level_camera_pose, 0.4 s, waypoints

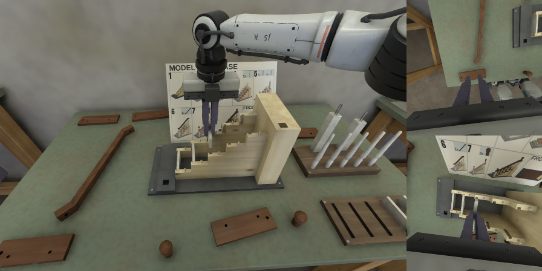R 18 344 402, 0 100 0, 100 0 6, 7. L -404 283 204, 0 100 0, 100 0 8, 22. Base. Head -5 42. Camera 1236, 0 67 74, 100 0 0
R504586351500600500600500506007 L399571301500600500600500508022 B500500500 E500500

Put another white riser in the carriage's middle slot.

R505591351500600500600500506000
